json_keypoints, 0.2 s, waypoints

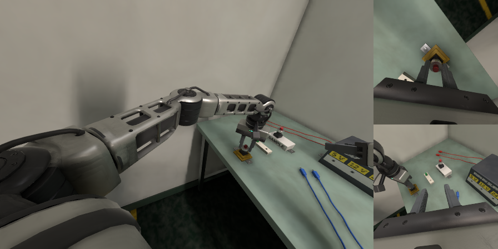R 562 -131 1012, 68 46 -57, 57 -82 0, 42. L 587 90 855, 0 0 -100, -3 100 0, 29. Base. Camera 109 54 1259, 65 50 -58, 61 -79 0
{"right": {"points": [480.4, -186.9, 1080.5, 544.1, -105.9, 1011.6, 579.1, -157.0, 1011.8]}, "left": {"points": [586.8, 89.9, 975.0, 586.6, 114.8, 855.0, 588.0, 65.6, 854.9]}, "base": [0.0, 0.0, 0.000]}

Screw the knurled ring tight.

{"right": {"points": [480.8, -187.2, 1080.1, 544.6, -106.3, 1011.2, 579.6, -157.3, 1011.4]}, "left": {"points": [586.7, 88.4, 974.0, 588.2, 108.2, 854.1, 585.7, 69.4, 853.9]}, "base": [0.1, 0.0, 0.000]}
